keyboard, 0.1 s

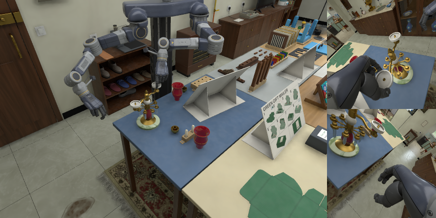R -363 766 903, 1 100 1, 85 -1 -52, 36, tips 15 21 124, 23 72 126, 6 72 125, -10 40 66, -22 39 59. L -44 683 1097, -18 98 -2, -8 0 100, 35, tips 15 -12 124, 15 -79 125, 6 -45 63, -10 -42 56, -22 -42 51. Base. Camera 917, 0 63 78, 100 0 0

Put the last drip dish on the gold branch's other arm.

L> f3 x15
